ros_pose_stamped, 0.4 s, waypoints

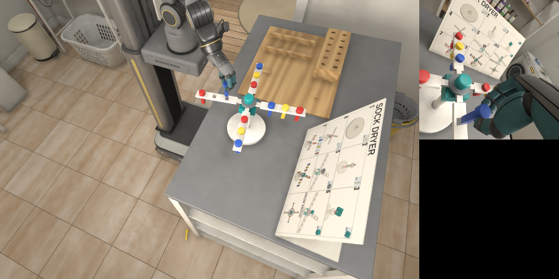R 378 -274 1093, -1 1 -100, 83 -56 -1, 17, tips 12 24 104, 18 54 105, 4 52 104. Base. Camera 595 -787 1717, -26 43 -87, 91 40 -7
pose: {position: {x: 0.3784, y: -0.2737, z: 1.0934}, orientation: {x: -0.884, y: -0.467, z: 0.002, w: 0.004}}
gripper: {position: 0.0167}
thumb: {thumb_x: 0.0122, thumb_y: 0.0236, thumb_z: 0.1040}
index: {index_x: 0.0176, index_y: 0.0541, index_z: 0.1051}
middle: {middle_x: 0.0035, middle_y: 0.0517, middle_z: 0.1043}
base: {forward: 0.0000, left: 0.0000, turn_left: 0.000}

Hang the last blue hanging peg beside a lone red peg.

pose: {position: {x: 0.3785, y: -0.2750, z: 1.0865}, orientation: {x: -0.878, y: -0.479, z: -0.007, w: -0.006}}
gripper: {position: 0.0014}
thumb: {thumb_x: 0.0125, thumb_y: 0.0292, thumb_z: 0.1028}
index: {index_x: 0.0171, index_y: 0.0491, index_z: 0.1034}
middle: {middle_x: 0.0036, middle_y: 0.0503, middle_z: 0.1044}
base: {forward: 0.0000, left: -0.0001, turn_left: 0.000}
